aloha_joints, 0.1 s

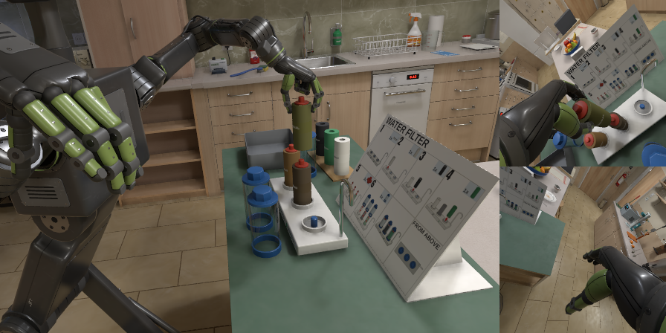R joints 38 111 6 117 112 -87 27, 309 -382 463, 0 0 -100, 100 0 0, 96, tips 15 -12 123, 21 106 124, 4 106 125, -13 107 122, -28 104 102. L joints 135 64 -122 117 79 -70 62, 477 290 318, 1 -2 -100, -99 -15 -1, 43, tips 15 -17 124, 24 -75 125, 6 -76 125, -10 -42 56, -22 -42 51. Torso joints 442. Base. Camera 543 -652 595, -21 88 -42, 98 19 -9
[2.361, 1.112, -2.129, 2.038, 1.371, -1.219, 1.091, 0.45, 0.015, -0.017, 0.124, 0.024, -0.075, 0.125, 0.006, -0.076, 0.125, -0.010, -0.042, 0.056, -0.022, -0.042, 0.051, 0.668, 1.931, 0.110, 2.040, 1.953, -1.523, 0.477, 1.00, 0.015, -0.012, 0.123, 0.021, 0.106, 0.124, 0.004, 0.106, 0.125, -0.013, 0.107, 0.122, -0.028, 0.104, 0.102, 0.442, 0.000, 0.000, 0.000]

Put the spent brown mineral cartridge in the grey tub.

[2.408, 1.254, -2.146, 2.033, 1.340, -1.295, 1.034, 0.29, 0.017, -0.046, 0.116, 0.022, -0.060, 0.122, 0.006, -0.062, 0.121, -0.010, -0.042, 0.056, -0.021, -0.042, 0.051, 0.669, 1.930, 0.109, 2.041, 1.951, -1.524, 0.478, 1.00, 0.015, -0.012, 0.123, 0.021, 0.106, 0.124, 0.004, 0.106, 0.125, -0.013, 0.107, 0.122, -0.028, 0.104, 0.102, 0.442, 0.000, 0.000, 0.000]
